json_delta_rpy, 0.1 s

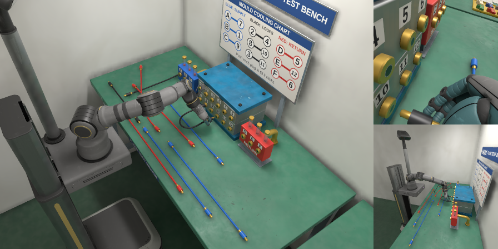R 599 -56 61, 47 11 -88, -16 -96 -21, 12, tips 14 27 104, 21 51 106, 5 51 105. Base. Camera -90 -946 1190, 37 59 -72, 84 -54 0

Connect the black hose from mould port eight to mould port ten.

{"arm": {"grip": 0.00}}
